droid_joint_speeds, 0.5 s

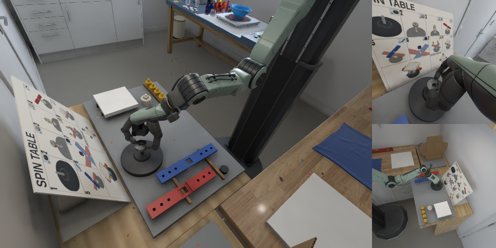R joints -5 26 80 -25 -73 70, 779 2 99, 30 19 -94, 54 -84 0, 22, tips 22 27 130, 23 81 131, 8 54 76, -13 52 68. Torso joints 779. Base. Camera 933 363 606, -49 -50 -71, -79 61 11

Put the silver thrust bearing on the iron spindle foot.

[0.00, -0.01, -0.06, -0.01, 0.06, 0.03, 0.94, 0.000, 0.000, 0.000, 0.000, 0.000, 0.000, 0.000, 0.000, 0.000, 0.000, 0.000, 0.000, 0.000, 0.000, 0.000, 0.000]
